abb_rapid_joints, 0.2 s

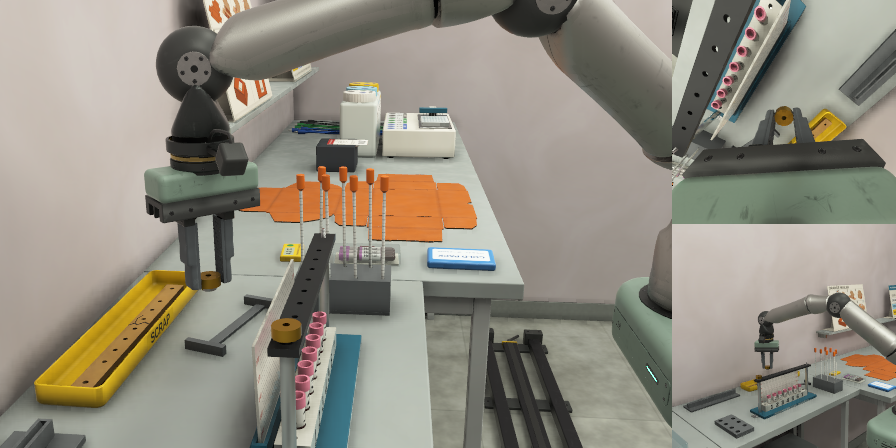R joints -23 46 -9 63 7 72 63, 659 203 164, 0 0 -100, 76 65 0, 25. Torso joints 533. Camera 451 895 442, 9 -95 -30, -100 -9 0
MoveAbsJ [-23.0,45.7,-9.3,62.7,7.0,72.2,63.5], vmax, fine, tool0;
g_MoveTo 25.2;
Set_torso [532.9];

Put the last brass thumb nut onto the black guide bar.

MoveAbsJ [-19.4,42.1,-3.9,65.6,2.9,72.3,38.7], vmax, fine, tool0;
g_MoveTo 0.0;
